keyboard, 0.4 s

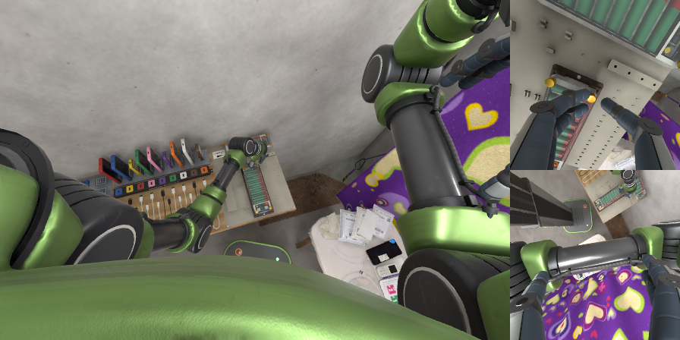R 243 192 139, 0 100 0, 17 0 99, 126, tips 0 -75 146, 12 74 147, -12 74 147. L 13 904 438, 2 100 0, 82 -1 57, 15, tips 0 17 145, 12 -15 146, -12 -16 147. Base. Head 10 66. Camera 1814, 0 91 41, 100 0 0

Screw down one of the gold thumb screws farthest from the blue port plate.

L> a3 f5 k1 q12 j1
